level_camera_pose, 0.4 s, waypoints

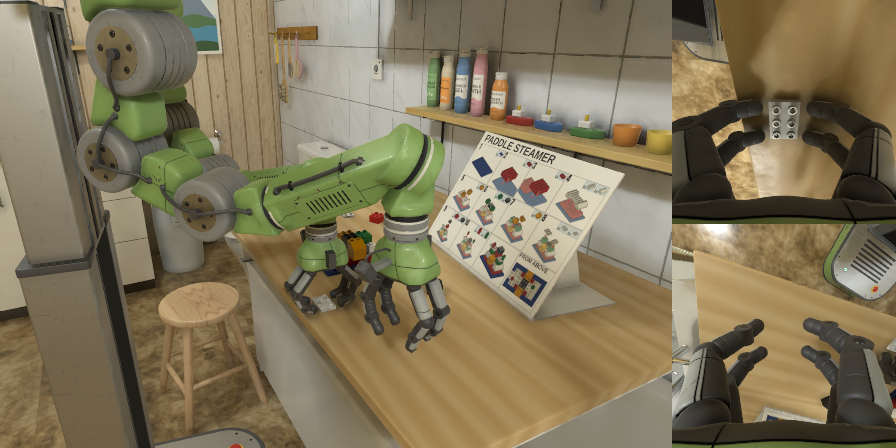R 90 405 611, 0 100 0, -70 0 71, 42, tips 19 -29 147, 18 29 147, -18 29 146, -18 -29 146. L -33 503 842, 0 100 0, 91 0 41, 42, tips 18 29 130, 18 -29 130, -18 -29 130, -18 29 130. Base. Camera 1360, -1 36 93, 100 2 0
R522601403500600500430500571042t500500500i500500500m500500500r500500500 L492626461500600500591500541042t500500500i500500500m500500500r500500500 B500500500

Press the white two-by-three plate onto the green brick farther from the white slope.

Rt500499500 L492626461500600500591500541031t500494500i500506500m500506500r500494500
